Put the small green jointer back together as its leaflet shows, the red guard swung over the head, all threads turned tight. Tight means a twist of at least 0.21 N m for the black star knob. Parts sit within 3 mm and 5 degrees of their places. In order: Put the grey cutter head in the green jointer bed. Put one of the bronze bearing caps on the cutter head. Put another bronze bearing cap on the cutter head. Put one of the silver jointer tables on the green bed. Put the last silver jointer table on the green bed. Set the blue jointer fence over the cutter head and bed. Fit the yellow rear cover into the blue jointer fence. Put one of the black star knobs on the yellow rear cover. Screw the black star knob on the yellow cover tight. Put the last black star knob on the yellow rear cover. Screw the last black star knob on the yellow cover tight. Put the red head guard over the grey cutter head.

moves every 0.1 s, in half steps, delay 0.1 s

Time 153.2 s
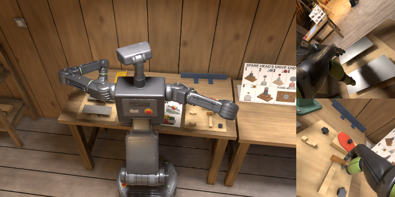C546 R604863558500600500514500599002t515535624i516560625m507544564r490541557l478541552e595767476 L400845593500600500515500599096t515513623i521394624m504394625r487393622l472396602e354783569

R472424574m500501499r500502499l500501499
R460432589499500503500
R452440596
R442450598501500502500e545542571
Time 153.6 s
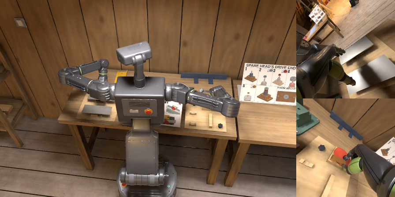C546 R597848575498600500514501599003t515535624i516560625m507545563r490543556l478542551e598767481 L400845593500600500515500599096t515513623i521394624m504394625r487393622l472396602e354783569

R432460595e546542585
R425466591
R416470586501500502500
R411474582
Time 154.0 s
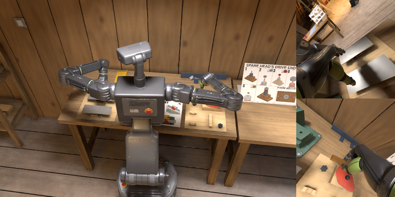C546 R581840596497600500514501599003t515535624i516560625m507545563r490543556l478542551e608775500 L400845593500600500515500599096t515513623i521394624m504394625r487393622l472396602e354782569

R404480575
R398484569
R396488566503500501500
R393492558e474512639
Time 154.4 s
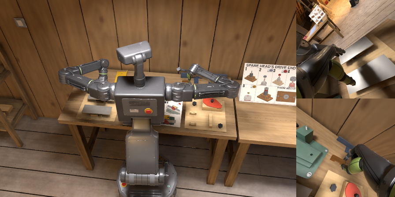C546 R560836613496600500514501599003t515535624i516560625m507545563r490543556l478542551e612780530 L400845593500600500515500599096t515513623i521394624m504394625r487393622l472396602e354782569

R389496551501500502500
R385500546
R385508540501500502500
R385514535
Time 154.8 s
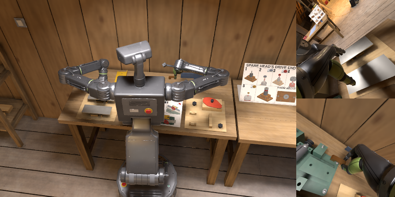C546 R535836625495600500515500599003t515535624i516560625m507545563r490543556l478542551e603784560 L400845593500600500515500599096t515513623i521394624m504394625r487393622l472396602e354782569

R383520530501500502500e418522602
R395530521e420520584
R416540514501500504500
R439538507
